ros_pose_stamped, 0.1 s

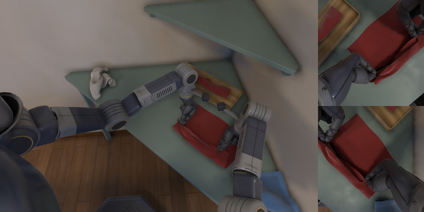R 552 -153 29, -64 0 -77, 75 21 -63, 0, tips 16 39 123, 24 47 125, 4 45 124, -10 43 56, -22 42 51. L 551 41 30, -64 0 -77, -75 20 63, 0, tips 16 -42 124, 23 -48 125, 7 -45 125, -10 -43 56, -22 -42 51. Base. Camera 163 -210 776, 41 42 -81, 67 -74 -5
right_pose: {position: {x: 0.5523, y: -0.1527, z: 0.0287}, orientation: {x: -0.590, y: -0.731, z: 0.215, w: 0.266}}
right_gripper: {position: 0.0000}
right_thumb: {thumb_x: 0.0155, thumb_y: 0.0387, thumb_z: 0.1234}
right_index: {index_x: 0.0244, index_y: 0.0471, index_z: 0.1247}
right_middle: {middle_x: 0.0037, middle_y: 0.0448, middle_z: 0.1240}
right_ring: {ring_x: -0.0105, ring_y: 0.0432, ring_z: 0.0557}
right_little: {little_x: -0.0222, little_y: 0.0418, little_z: 0.0509}
left_pose: {position: {x: 0.5515, y: 0.0414, z: 0.0304}, orientation: {x: 0.593, y: -0.729, z: -0.214, w: 0.265}}
left_gripper: {position: 0.0000}
left_thumb: {thumb_x: 0.0155, thumb_y: -0.0417, thumb_z: 0.1243}
left_index: {index_x: 0.0227, index_y: -0.0481, index_z: 0.1250}
left_middle: {middle_x: 0.0068, middle_y: -0.0455, middle_z: 0.1248}
left_ring: {ring_x: -0.0101, ring_y: -0.0431, ring_z: 0.0559}
left_little: {little_x: -0.0219, little_y: -0.0420, little_z: 0.0509}
base: {forward: 0.0000, left: 0.0000, turn_left: 0.000}

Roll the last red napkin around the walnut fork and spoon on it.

right_pose: {position: {x: 0.5544, y: -0.1523, z: 0.0287}, orientation: {x: -0.593, y: -0.733, z: 0.211, w: 0.259}}
right_gripper: {position: 0.0015}
right_thumb: {thumb_x: 0.0155, thumb_y: 0.0327, thumb_z: 0.1234}
right_index: {index_x: 0.0244, index_y: 0.0601, index_z: 0.1257}
right_middle: {middle_x: 0.0057, middle_y: 0.0598, middle_z: 0.1250}
right_ring: {ring_x: -0.0095, ring_y: 0.0391, ring_z: 0.0617}
right_little: {little_x: -0.0212, little_y: 0.0398, little_z: 0.0579}
left_pose: {position: {x: 0.5535, y: 0.0416, z: 0.0306}, orientation: {x: 0.598, y: -0.728, z: -0.210, w: 0.261}}
left_thumb: {thumb_x: 0.0155, thumb_y: -0.0336, thumb_z: 0.1243}
left_index: {index_x: 0.0237, index_y: -0.0611, index_z: 0.1260}
left_middle: {middle_x: 0.0068, middle_y: -0.0595, middle_z: 0.1258}
left_ring: {ring_x: -0.0101, ring_y: -0.0411, ring_z: 0.0639}
left_little: {little_x: -0.0209, little_y: -0.0399, little_z: 0.0579}
